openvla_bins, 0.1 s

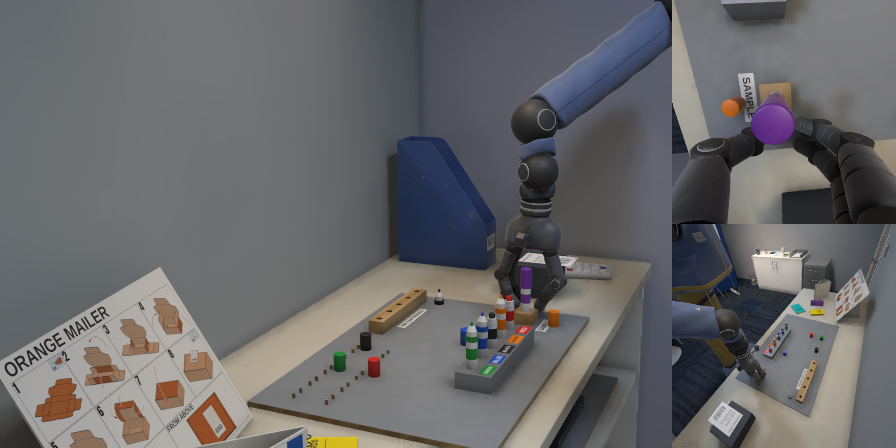R 389 152 1760, -2 97 25, -82 -16 55, 24, tips 0 -24 177, 15 22 178, -15 23 178. Base. Camera 603, -3 -97 -23

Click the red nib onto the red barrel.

128 131 129 128 128 128 28 128 129 128 128 127 128 128 127 128 128 128 128
